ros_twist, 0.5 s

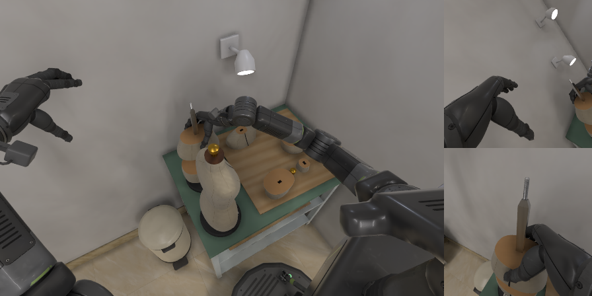R 618 -130 1009, 18 54 -82, 98 -18 9, 85, tips 15 -2 125, 21 97 125, 4 99 125, -13 98 122, -28 93 107. L 644 144 1316, 33 -47 -82, -47 67 -57, 96, tips 15 12 123, 21 -106 124, 4 -106 125, -13 -107 122, -28 -104 102. Base. Camera 164 170 1640, 44 -41 -80, -72 -70 -3

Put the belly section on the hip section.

right_twist: {linear: {x: 0.000, y: 0.000, z: -0.160}, angular: {x: 0.00, y: 0.00, z: 0.00}}
right_gripper: {position: 0.070}
right_thumb: {thumb_x: 0.000, thumb_y: 0.000, thumb_z: 0.000}
right_index: {index_x: 0.000, index_y: 0.000, index_z: 0.000}
right_middle: {middle_x: 0.000, middle_y: 0.000, middle_z: 0.000}
right_ring: {ring_x: 0.000, ring_y: 0.000, ring_z: 0.000}
right_little: {little_x: 0.000, little_y: 0.000, little_z: 0.000}
left_twist: {linear: {x: 0.000, y: 0.000, z: 0.000}, angular: {x: 0.00, y: 0.00, z: 0.00}}
left_gripper: {position: 0.096}
left_thumb: {thumb_x: 0.000, thumb_y: 0.000, thumb_z: 0.000}
left_index: {index_x: 0.000, index_y: 0.000, index_z: 0.000}
left_middle: {middle_x: 0.000, middle_y: 0.000, middle_z: 0.000}
left_ring: {ring_x: 0.000, ring_y: 0.000, ring_z: 0.000}
left_little: {little_x: 0.000, little_y: 0.000, little_z: 0.000}
cmd_vel: {linear: {x: 0.000, y: 0.000}, angular: {z: 0.000}}
